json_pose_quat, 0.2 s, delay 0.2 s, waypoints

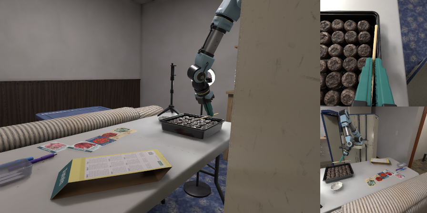R 165 -599 113, -44 -37 -82, -64 77 0, 5. Camera 525 333 313, -11 -98 -17, -99 11 2
{"arm": {"position": [0.165, -0.599, 0.113], "rotation": [0.281, 0.324, -0.897, 0.103], "gripper": 0.005}}

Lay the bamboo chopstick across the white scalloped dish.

{"arm": {"position": [0.224, -0.685, 0.120], "rotation": [0.281, 0.329, -0.895, 0.107]}}
